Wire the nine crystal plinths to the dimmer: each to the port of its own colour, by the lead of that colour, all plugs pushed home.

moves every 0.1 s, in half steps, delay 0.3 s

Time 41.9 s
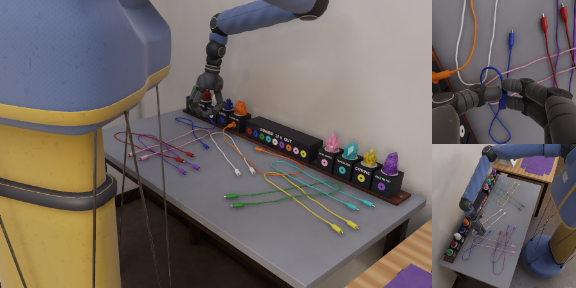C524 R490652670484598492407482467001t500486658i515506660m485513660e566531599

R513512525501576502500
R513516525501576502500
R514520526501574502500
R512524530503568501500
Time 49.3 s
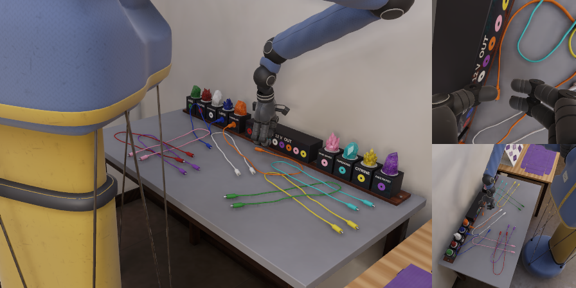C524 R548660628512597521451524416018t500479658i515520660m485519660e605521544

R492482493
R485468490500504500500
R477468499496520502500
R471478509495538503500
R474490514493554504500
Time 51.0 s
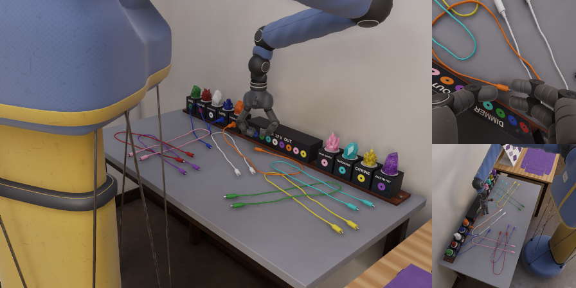C524 R539657634502600499407503536018t500479658i515520660m485519660e598528558

R506524511500502500500
R504510503
hold
hold
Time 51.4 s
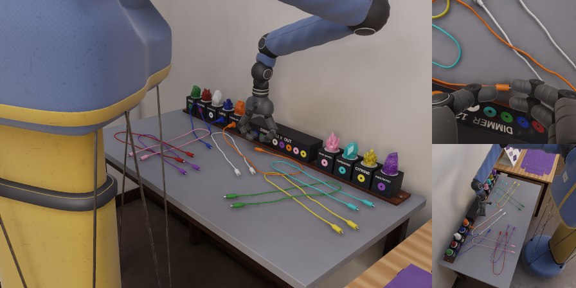C524 R541665638500600499415500552018t500479658i515520660m485519660e596534557

hold
R497498499
hold
hold
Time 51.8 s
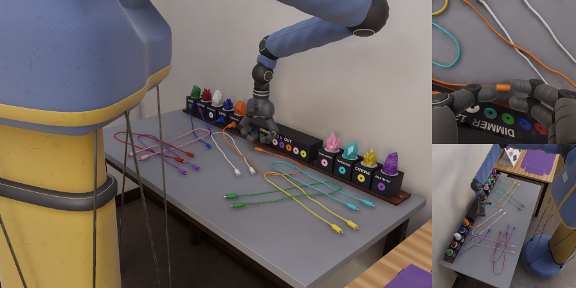C524 R541665638500600500415500552018t500479658i515520660m485519660e596534557

R499498498
hold
hold
hold
R495500512504500498500e498498508
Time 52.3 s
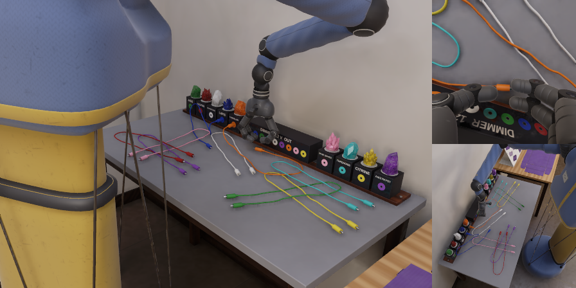C524 R541665638500600500415500552018t500479658i515520660m485519660e596534557

R492504527509500495500
R489510535513500491500
R489520533517500489500
R490528524514500492500
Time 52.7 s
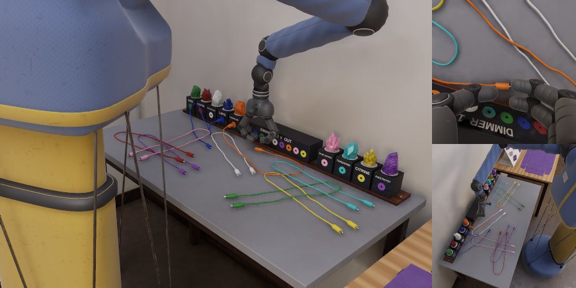C524 R541666641501600503415500552018t500479658i515520660m485519660e595534559

R495530512509500495500
R497524504505500497500
R497518499
R491508491
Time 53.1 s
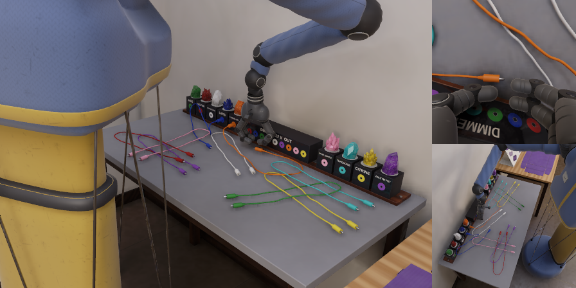C524 R539671646507599511415500552018t500479658i515520660m485519660e593537560

R485500485
R485496481
R486496478
R486498478
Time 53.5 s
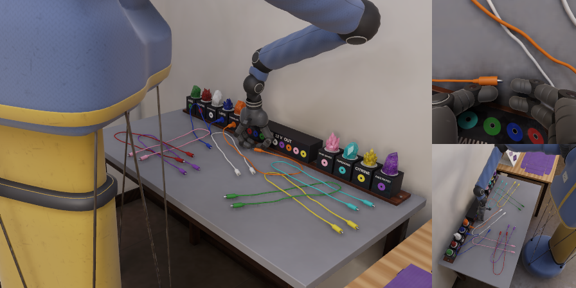C524 R538675646507599512415500552018t500479658i515520660m485519660e592540560

R489498479e503498494
R491498480
R491498480
R491498480
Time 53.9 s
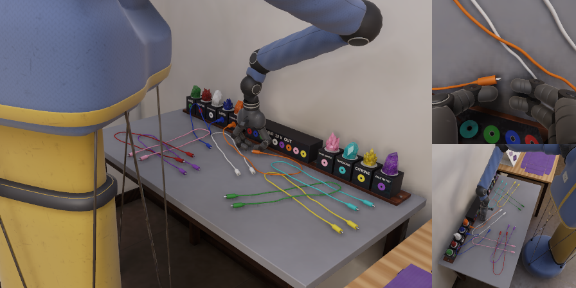C524 R536675641508599512415500552018t500479658i515520660m485519660e593541558

R492496481
R492496481
R495498482
R497498481t500500501
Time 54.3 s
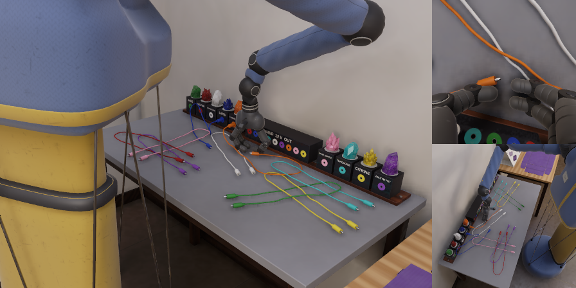C524 R534675637508599512415500552018t500479658i515520660m485519660e594540555

R497498481t500500501
R498500483
R497498486
R497482490t500499502
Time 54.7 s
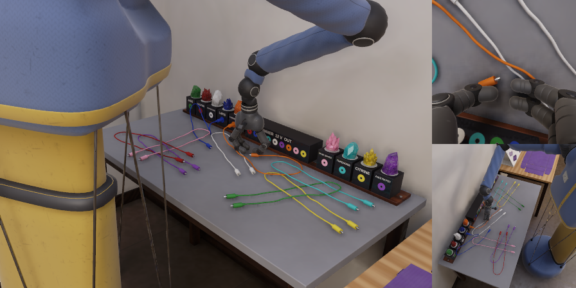C524 R534675633508599512415500552017t500480658i515520660m485519660e595540554

R497466495500496500500t500498502
R496464497498476501500e514472492
R498472496496452502500t500500499e516468491
R499482498496436502500e512474493
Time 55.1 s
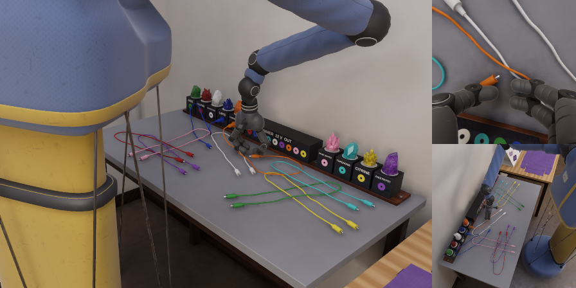C524 R534672631508599512414500552018t500479659i515520660m485519660e596540552

R499490498496426500500e510478497
R499494498496424500500e505478504
R498494501496424500500
R497494499495424498500
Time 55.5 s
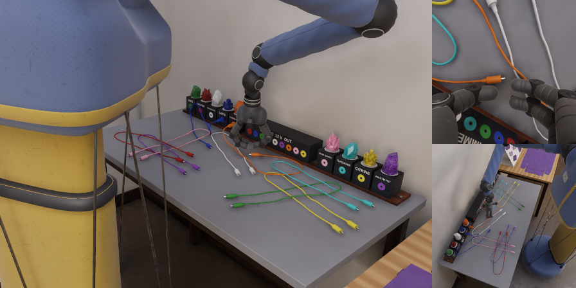C524 R534667630501599512400500508018t500479658i515520660m485519660e599533551

R499494498495424498500
R499494498495424498500e495478525
R498492501495424496500
R497492499497424495500
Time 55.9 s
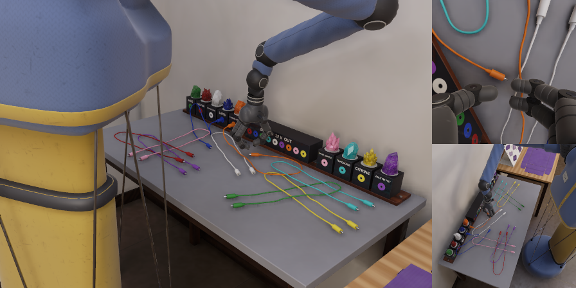C524 R533667630496600507410500457018t500479658i515520660m485519660e599529553

R496494497497424495500
R497494499497424495500e491478530
R501492497499428494500
R506492490500440496500
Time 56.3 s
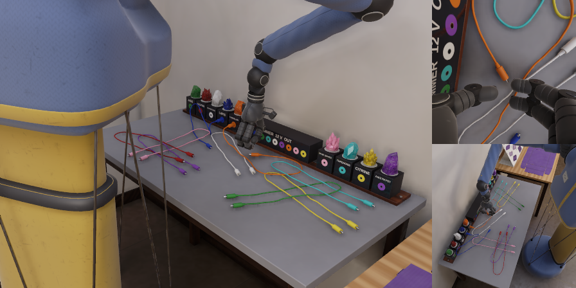C524 R534666630496600502449500414018t500479658i515520660m485519660e598524559

R510494485498458496500
R510506485499478498500
R507516492
R504512495
